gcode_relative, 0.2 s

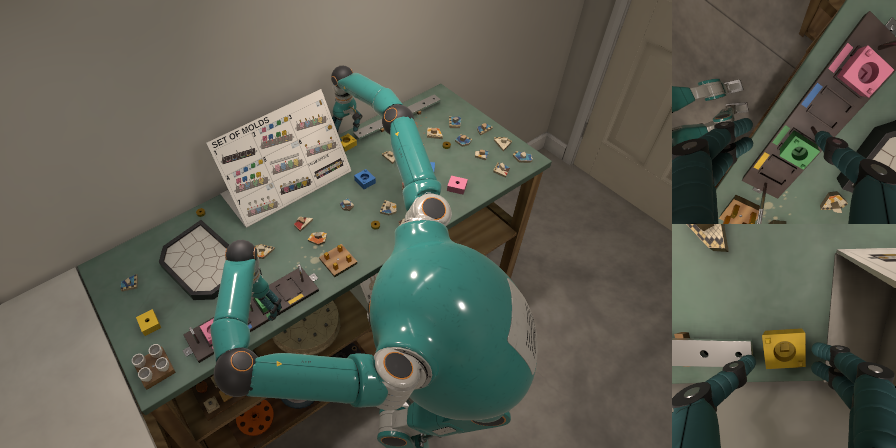R 379 -745 61, 0 1 -100, 68 73 1, 61, tips 0 -40 146, 12 38 146, -12 38 146. L 470 33 111, 1 0 -100, 97 -22 1, 68, tips 0 43 145, 12 -42 147, -12 -42 147. Base. Camera 31 731 1354, 18 -62 -76, -98 -19 -7

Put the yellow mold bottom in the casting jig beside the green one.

T1 G91 G1 X1.8 Y0.4 Z-14.2 A0.0 B0.0 C0.5 S60.5
T2 G91 G1 X0.0 Y0.0 Z0.0 A0.0 B0.0 C0.0 S68.5
